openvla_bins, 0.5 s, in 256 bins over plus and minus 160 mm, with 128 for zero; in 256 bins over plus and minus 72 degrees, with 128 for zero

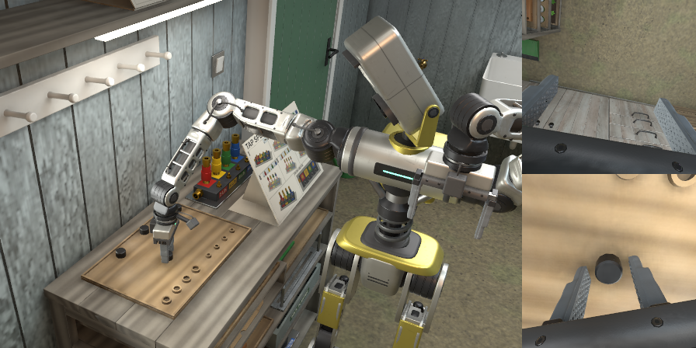R -275 232 1559, -6 86 51, -11 50 -86, 45. L 335 85 967, -6 86 51, 90 27 -35, 110. Base. Camera 1857, 6 -86 -51

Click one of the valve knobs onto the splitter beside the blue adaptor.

128 128 128 128 128 128 37 128 128 128 128 128 128 255 128 128 128
